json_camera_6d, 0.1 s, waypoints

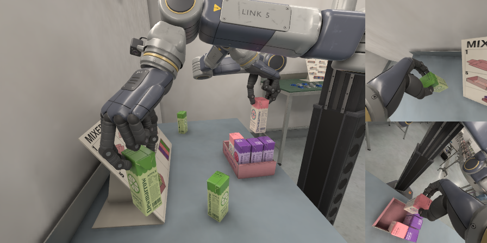R 269 -74 590, 7 93 36, 99 -10 5, 34, tips 15 19 124, 24 68 125, 6 68 125, -10 43 56, -22 42 51. L -77 54 291, 7 93 37, 69 -31 65, 34, tips 15 -21 124, 23 -70 125, 6 -70 125, -11 -43 56, -22 -41 51. Base. Camera 1293, -7 -93 -37
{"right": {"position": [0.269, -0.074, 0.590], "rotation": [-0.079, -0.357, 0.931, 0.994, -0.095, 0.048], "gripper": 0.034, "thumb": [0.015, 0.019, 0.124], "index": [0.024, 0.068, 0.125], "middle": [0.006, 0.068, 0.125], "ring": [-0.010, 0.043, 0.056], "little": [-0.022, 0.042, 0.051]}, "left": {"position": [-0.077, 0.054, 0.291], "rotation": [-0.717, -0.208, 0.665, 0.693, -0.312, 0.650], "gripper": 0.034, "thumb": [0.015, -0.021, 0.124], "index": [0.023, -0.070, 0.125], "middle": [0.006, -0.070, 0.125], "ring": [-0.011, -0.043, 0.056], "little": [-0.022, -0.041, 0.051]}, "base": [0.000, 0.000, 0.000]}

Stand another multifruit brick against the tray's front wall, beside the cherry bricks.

{"right": {"position": [0.271, -0.043, 0.601], "rotation": [-0.074, -0.359, 0.931, 0.995, -0.093, 0.043], "gripper": 0.020, "thumb": [0.016, 0.031, 0.122], "index": [0.022, 0.061, 0.123], "middle": [0.006, 0.064, 0.124], "ring": [-0.010, 0.043, 0.056], "little": [-0.022, 0.042, 0.051]}, "left": {"position": [-0.077, 0.053, 0.290], "rotation": [-0.722, -0.205, 0.661, 0.688, -0.312, 0.655], "gripper": 0.020, "thumb": [0.015, -0.032, 0.122], "index": [0.023, -0.065, 0.124], "middle": [0.006, -0.066, 0.124], "ring": [-0.010, -0.043, 0.056], "little": [-0.021, -0.041, 0.052]}, "base": [0.000, 0.000, 0.000]}
